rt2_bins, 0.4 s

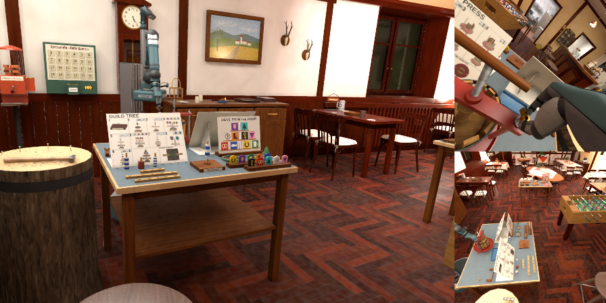R 288 -464 1027, 0 0 -100, 41 -91 0, 5, tips 16 32 124, 16 60 125, 7 45 63. Base. Camera 1008 -2580 1311, -11 96 -25, 99 13 5

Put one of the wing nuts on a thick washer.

0 130 128 127 128 128 129 255 128 128 128 128 128 128 128 128 128 128 128 128
